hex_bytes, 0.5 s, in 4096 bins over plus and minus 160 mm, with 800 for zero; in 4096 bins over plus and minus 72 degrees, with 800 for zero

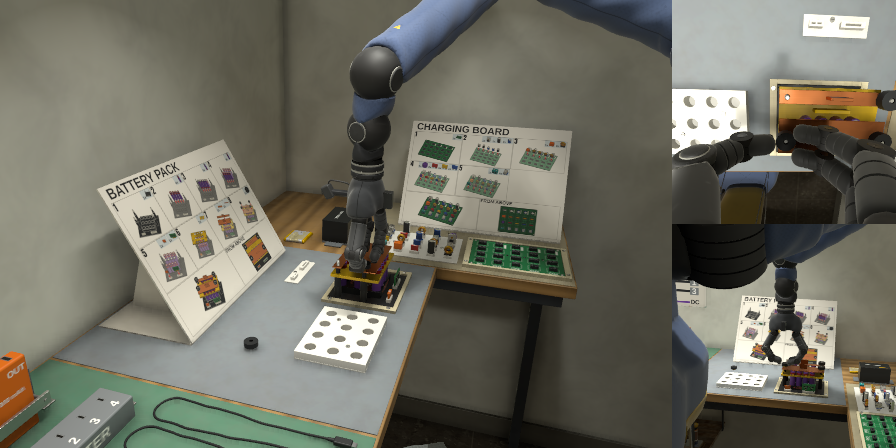R 60 433 930, 0 100 3, 34 -3 94, 19, tips 0 -22 158, 15 20 160, -15 20 160. Base. Camera 1320, 0 35 94, 100 -1 0

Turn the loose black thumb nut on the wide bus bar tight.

7EA7FF81B7F68012E0DFD800800800800800800800800800800800800
